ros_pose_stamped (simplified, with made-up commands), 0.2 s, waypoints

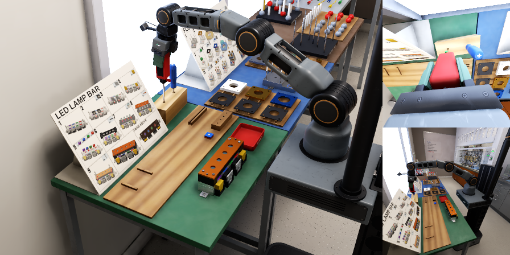R 714 -71 251, 21 1 -98, 8 -100 1, 42. Base. Camera -155 1264 1029, 40 -72 -56, -87 -48 0
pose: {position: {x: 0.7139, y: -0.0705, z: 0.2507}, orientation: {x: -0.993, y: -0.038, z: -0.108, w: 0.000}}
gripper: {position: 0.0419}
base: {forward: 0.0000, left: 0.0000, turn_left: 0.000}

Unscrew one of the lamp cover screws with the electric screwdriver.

pose: {position: {x: 0.6998, y: -0.0647, z: 0.2668}, orientation: {x: -0.992, y: -0.062, z: -0.108, w: 0.003}}
gripper: {position: 0.0320}
base: {forward: 0.0002, left: 0.0000, turn_left: 0.000}
